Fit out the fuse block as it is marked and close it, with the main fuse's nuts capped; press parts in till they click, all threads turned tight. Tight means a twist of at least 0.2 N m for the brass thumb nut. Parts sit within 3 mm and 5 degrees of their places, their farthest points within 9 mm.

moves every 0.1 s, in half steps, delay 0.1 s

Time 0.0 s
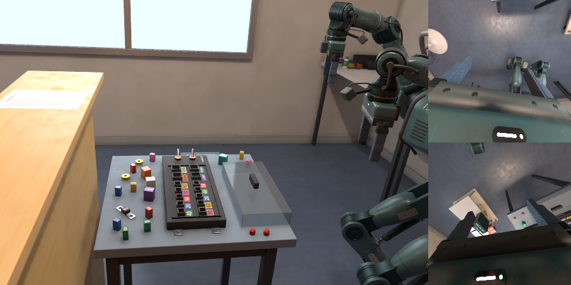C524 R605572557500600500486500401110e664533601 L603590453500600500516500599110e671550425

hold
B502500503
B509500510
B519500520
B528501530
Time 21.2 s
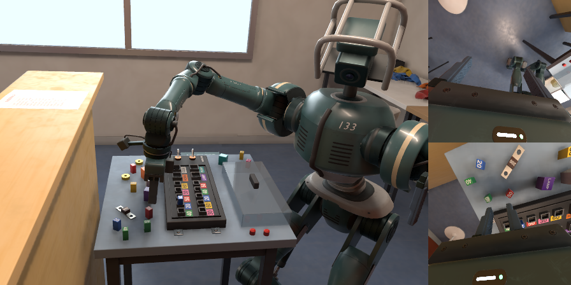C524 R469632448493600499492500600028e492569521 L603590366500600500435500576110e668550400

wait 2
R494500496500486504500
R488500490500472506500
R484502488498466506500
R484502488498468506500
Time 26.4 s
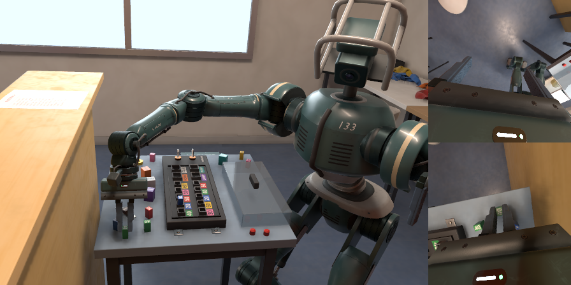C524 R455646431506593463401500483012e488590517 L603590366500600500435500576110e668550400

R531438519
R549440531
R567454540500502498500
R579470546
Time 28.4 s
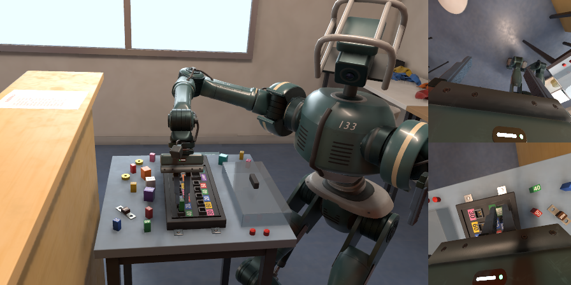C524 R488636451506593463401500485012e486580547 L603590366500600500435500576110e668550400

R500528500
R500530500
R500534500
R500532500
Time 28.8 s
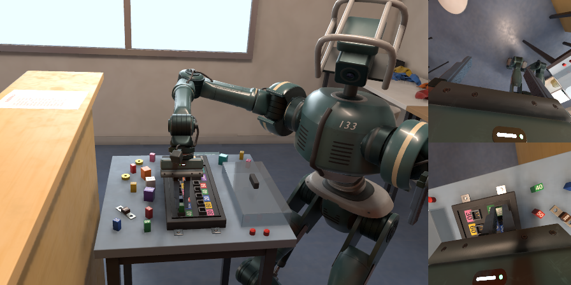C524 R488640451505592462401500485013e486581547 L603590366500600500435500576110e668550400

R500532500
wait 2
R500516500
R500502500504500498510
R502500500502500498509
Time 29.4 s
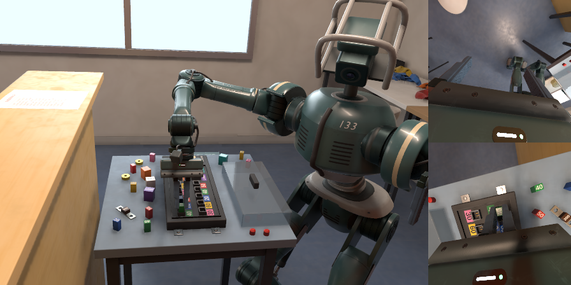C524 R488640451505592462401500485012e486582547 L603590366500600500435500576110e668550400

R502498500
hold
R498494500
R498480500
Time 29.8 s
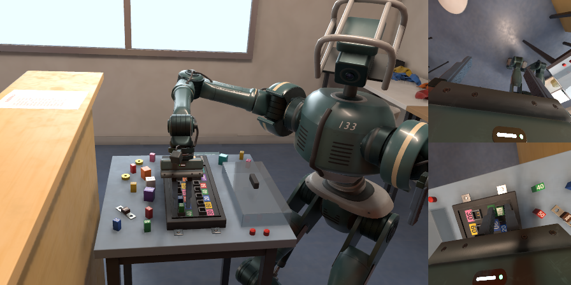C524 R488640451506593463401501485021e486582547 L603590366500600500435500576110e668550400

R494464498502498502500
R470464485514496502500
R445474470526496505510
R425494458532496505500
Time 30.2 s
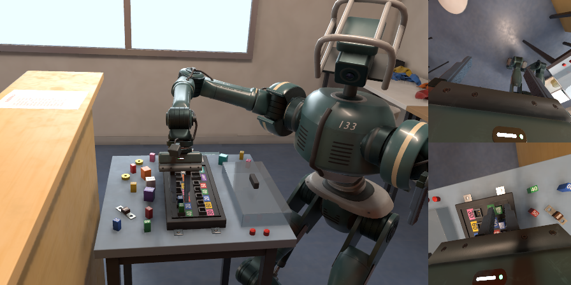C524 R486634450506594466401500484021e486579544 L603590366500600500435500576110e668550400

R419510456532494507500e520492383
R429528466530494507500
R449536478530494507500
R472536491522496507500
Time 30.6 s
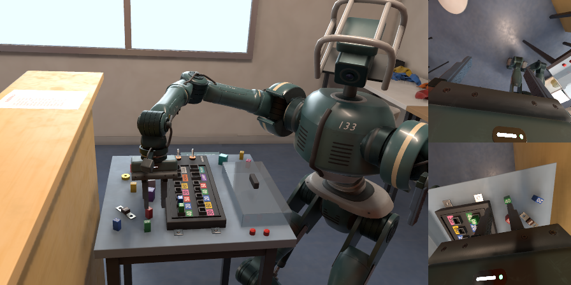C524 R470635441503599488402501480031e489578521 L603590366500600500435500576110e668550400

R490530498514498504500
hold
R498506500502500502500
hold
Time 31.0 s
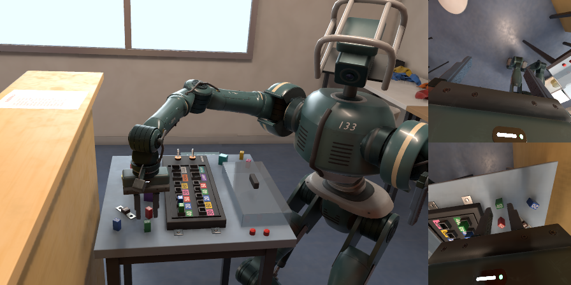C524 R467641440501600500402501478031e492581511 L603590366500600500435500576110e668550400

hold
R502518500500496500500
R502532500500494500500
R502534500500494500500
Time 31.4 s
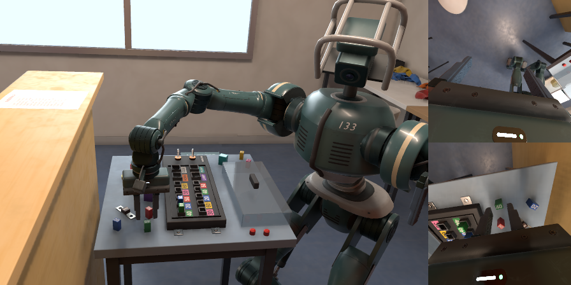C524 R467642440500600500403500477031e492581511 L603590366500600500435500576110e668550400

R500524498
R500514500
R500508500
hold
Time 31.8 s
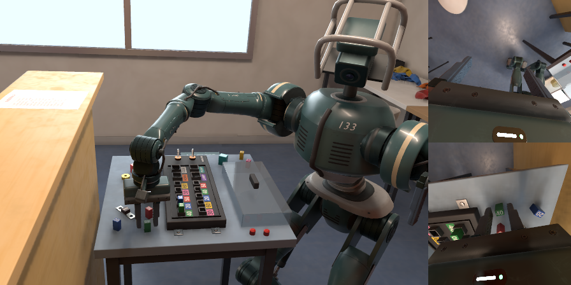C524 R467648440500600500403500474031e491584511 L603590366500600500435500576110e668550400

hold
R500498500500500500468
hold
hold
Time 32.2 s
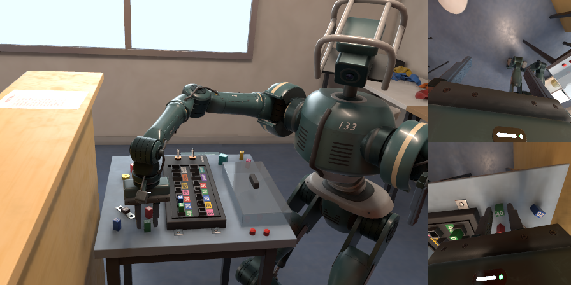C524 R467648440500600500403500474026e491584511 L603590366500600500435500576110e668550400

hold
hold
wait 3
R500490500500496500500
R500476500500488500500
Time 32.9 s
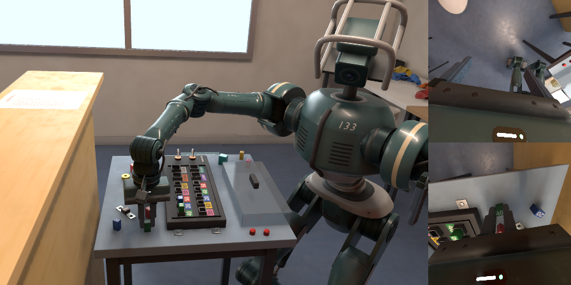C524 R467648440500600500403500474016e491584511 L603590366500600500435500576110e668550400

R504462504500476500500
R508456510500466500500
R515452520500462500500
R521454529500462498500
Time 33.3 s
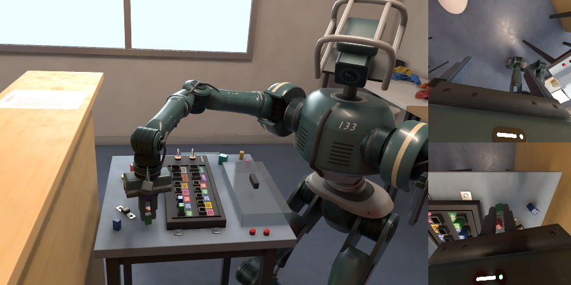C524 R468641441500600500409500459016e491581513 L603590366500600500435500576110e668550400

R529462537500460498500
R533470541500460498500
R535476545500460500500
R535480547500462500500
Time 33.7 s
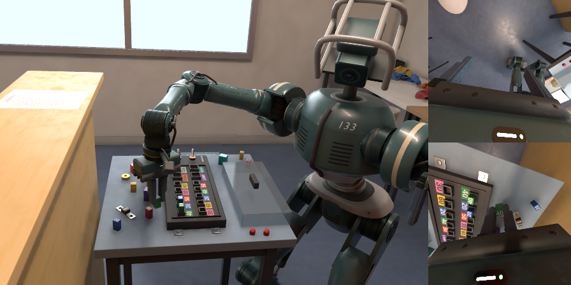C524 R473633447500600500422500438016e489576522 L603590366500600500435500576110e668550400

R537486547500460500500
R537490547500460498500e496488554
R537492549500460498500
R539494549502462498500
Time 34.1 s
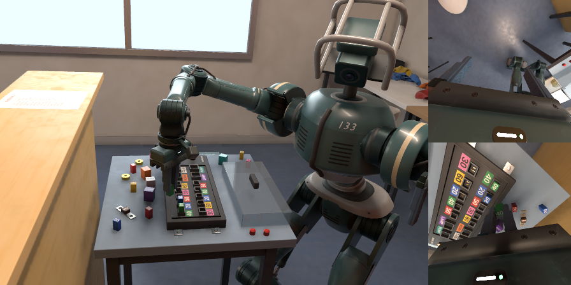C524 R480629457500600499443499418016e488574534 L603590366500600500435500576110e668550400

R539498549502462500500
R539498549500460500500
R537498549500460498500
R537502547500460498500
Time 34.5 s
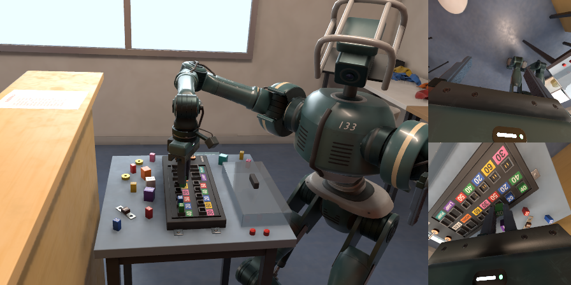C524 R489628468500600499472499404016e487574545 L603590366500600500435500576110e668550400

R537510545500460500500
R535518543500462500500
R523526531502466500500
R514532516502470498500
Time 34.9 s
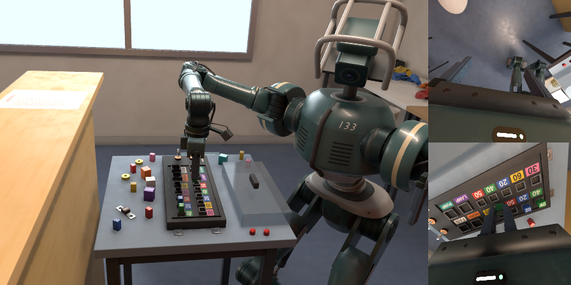C524 R496630478500600499501499400016e488576554 L603590366500600500435500576110e668550400

R506528506500482498500
R502518502500494500500
hold
R500502500
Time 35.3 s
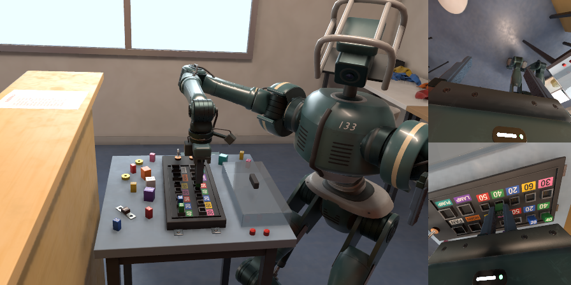C524 R498636480501600500515499401016e487579556 L603590366500600500435500576110e668550400

hold
hold
R500506500
R498512500e500498500
R498520500
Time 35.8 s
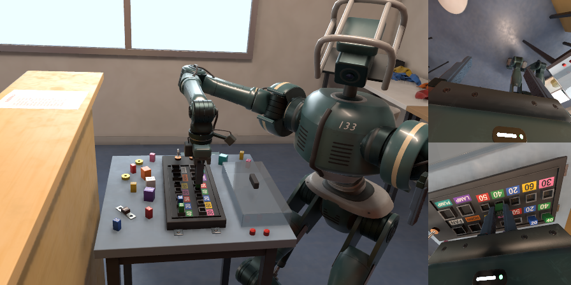C524 R498636480500600500515500401016e487579556 L603590366500600500435500576110e668550400

R500524500
R502528500
R500530500
R500532500
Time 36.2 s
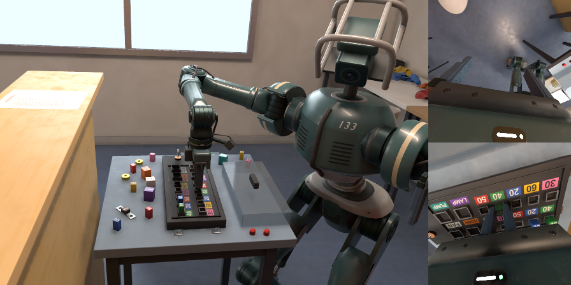C524 R498640480500600500515500401016e487580555 L603590366500600500435500576110e668550400

R500532500
hold
hold
R500516500
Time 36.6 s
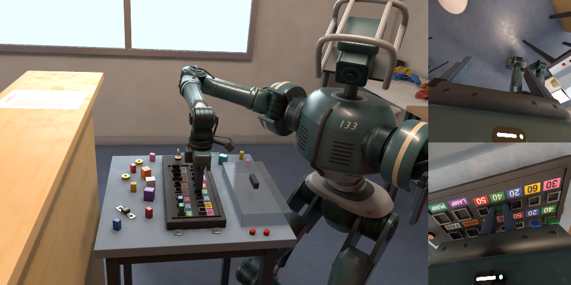C524 R498641480499600499515500401015e487581555 L603590366500600500435500576110e668550400

R500502500500498498510
R500500500500498498509
hold
R500500500500500500500
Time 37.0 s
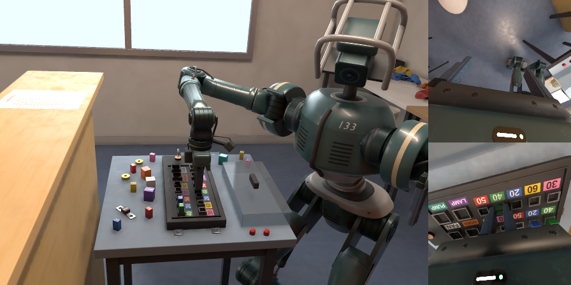C524 R498641480500600500515500401015e487581555 L603590366500600500435500576110e668550400

hold
hold
R500496500
R498482500500502500500
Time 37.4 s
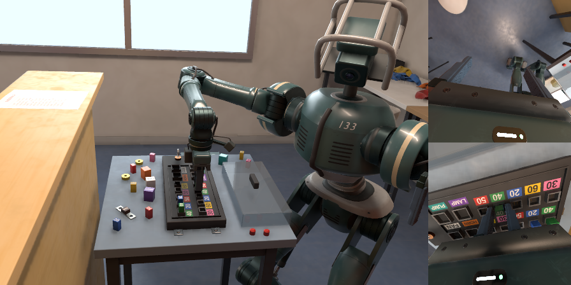C524 R498641480500600500515500401024e487581555 L603590366500600500435500576110e668550400

R492466500500504500514
R466464497500510500500
R436472494500516500500e504486500
R412484491500518500500
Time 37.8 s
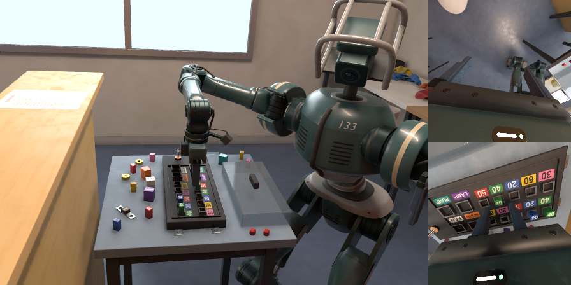C524 R493635480500600500510500401038e487579556 L603590366500600500435500576110e668550400

R404494491500518500500
R402504491500518500500
R404510491500520500500
R418520494500520502500
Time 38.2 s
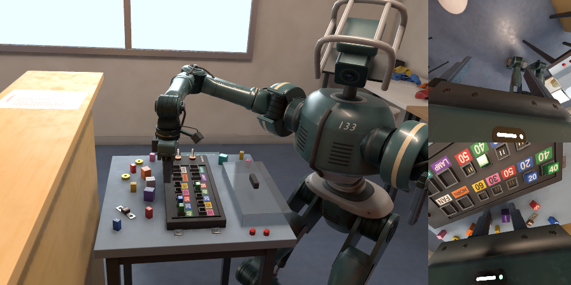C524 R473634478501600499497499400038e487579554 L603590366500600500435500576110e668550400

R440526496500518502500
R466528497500512502500
R486524498500508500500
R498514500
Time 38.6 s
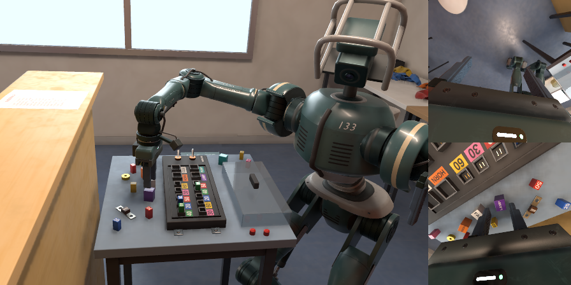C524 R462639477500600500486500401038e486581550 L603590366500600500435500576110e668550400

hold
hold
hold
R502518498500502502500
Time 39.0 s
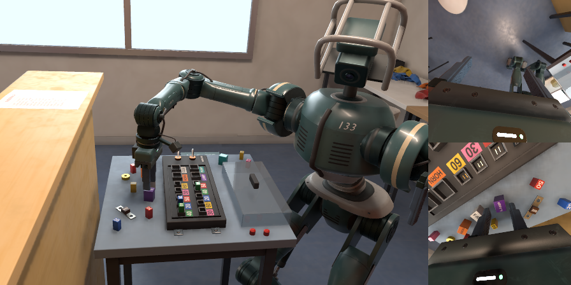C524 R462640477500600499484499401038e486582550 L603590366500600500435500576110e668550400

R502536498500504502500
R500538500500504500500
R500526500
R500514500
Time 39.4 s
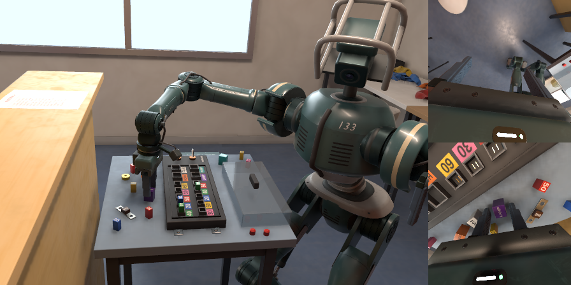C524 R462646477500600499482499402038e485584549 L603590366500600500435500576110e668550400

R500506498
R500502498
hold
R500500500500500500461
hold
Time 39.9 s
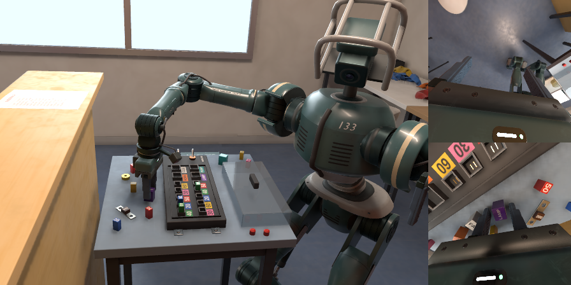C524 R462647477500600499482499402038e485585549 L603590366500600500435500576110e668550400

hold
hold
hold
hold
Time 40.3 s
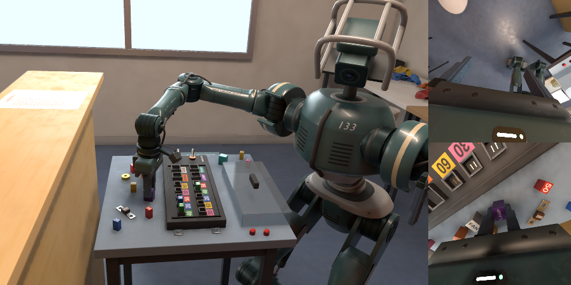C524 R462647477500600499482499402023e485585549 L603590366500600500435500576110e668550400

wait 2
R500486500500508500500
R502472502500516500500
R506458504500528500500e504478506
R512454510500536500500e506474512
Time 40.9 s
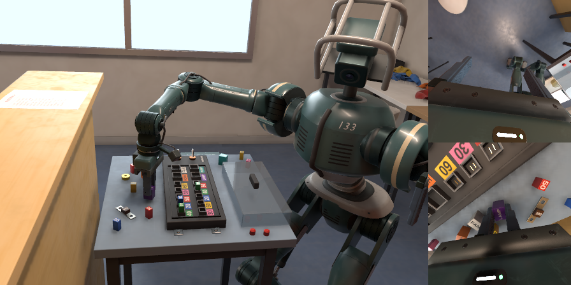C524 R463645477500600499477499403023e485584550 L603590366500600500435500576110e668550400

R522450517500540500500
R533456525500540500500
R539464529500540500500
R545472533502542500500
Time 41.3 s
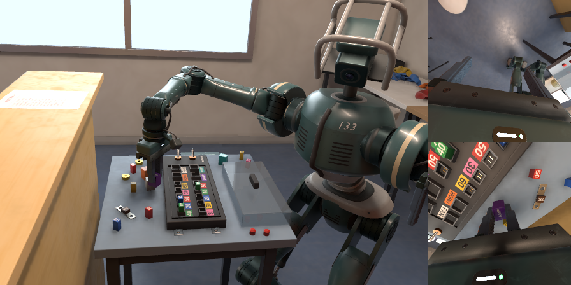C524 R467635480499600499451499413023e487579554 L603590366500600500435500576110e668550400

R547480535500540498500
R551484538500540498500
R551488538500540498500
R551492536500540500500
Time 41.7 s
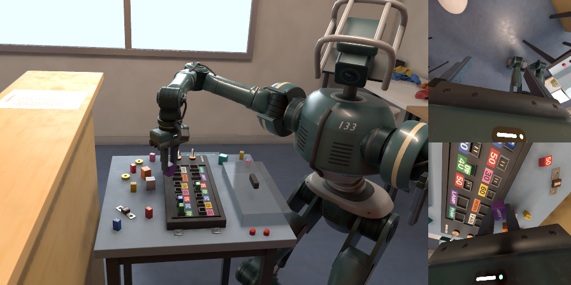C524 R477630488500600499428499431023e489579563 L603590366500600500435500576110e668550400

R551496538500542500500e515500540
R551498538500542500500
R549504537500540498500
R547512535502540498500
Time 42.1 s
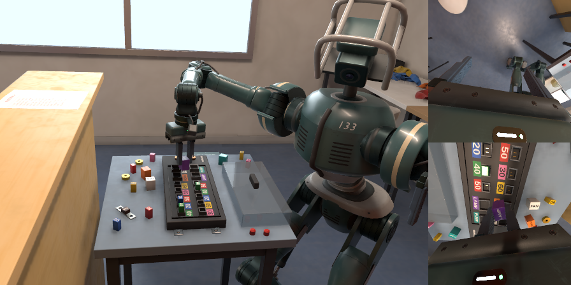C524 R486629495499600499412499452023e492579572 L603590366500600500435500576110e668550400

R535520525500538498500
R524526515500534500500
R510526508500522500500
R502520502
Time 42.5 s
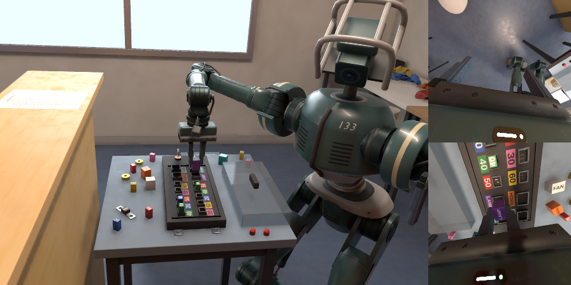C524 R495632501500600499402500478023e494582577 L603590366500600500435500576110e668550400

R500512500
hold
hold
hold
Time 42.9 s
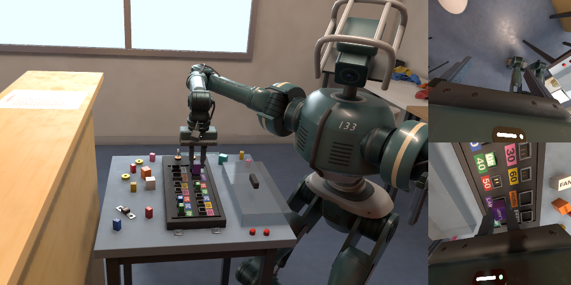C524 R496636502500600500401500485023e494583578 L603590366500600500435500576110e668550400

R500504500
R498512500
R498520500
R500524500
R502528500
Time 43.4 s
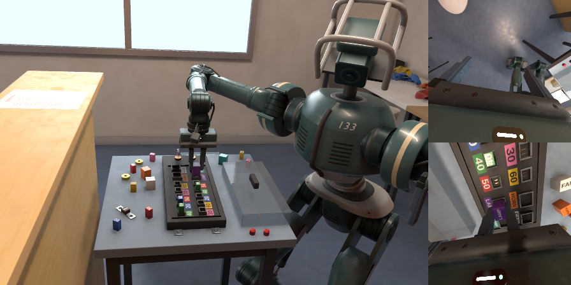C524 R495638502500600499401500485023e494584578 L603590366500600500435500576110e668550400

R502532500
R500534500
R500538500
hold
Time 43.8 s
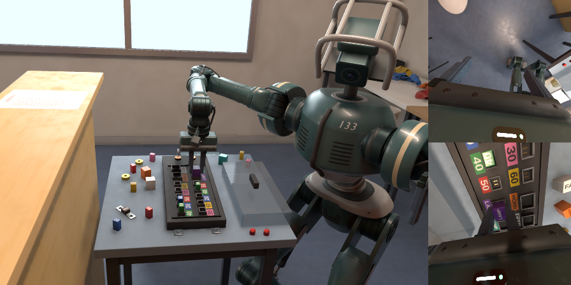C524 R495640502499600499401499485023e494585577 L603590366500600500435500576110e668550400

hold
hold
R500516500
R500502500500500498510e502492500
R502498500500500498509
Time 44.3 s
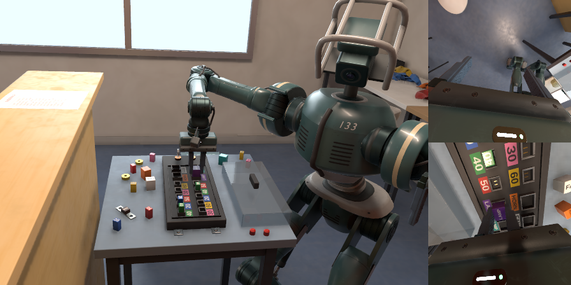C524 R495640502499600499401499485023e494585577 L603590366500600500435500576110e668550400

R502496500500500500500
hold
R498496500
R498480500500502500500
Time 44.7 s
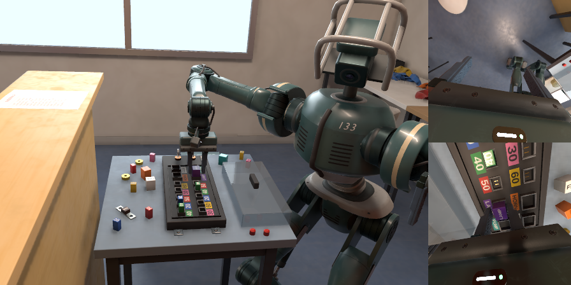C524 R496640502500600500401500485032e494584577 L603590366500600500435500576110e668550400

R496464504500504500500
R477460521500508500500
R455464541500512500500
R436476556500514500500
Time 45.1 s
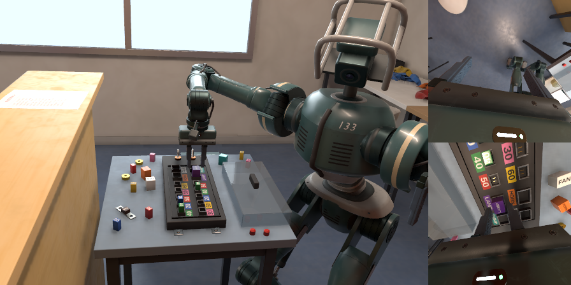C524 R495635502500600500401500487032e495583579 L603590366500600500435500576110e668550400

R430488564500514500500
R426496568500514500500
R426500568502512500500
R426504568502514500500
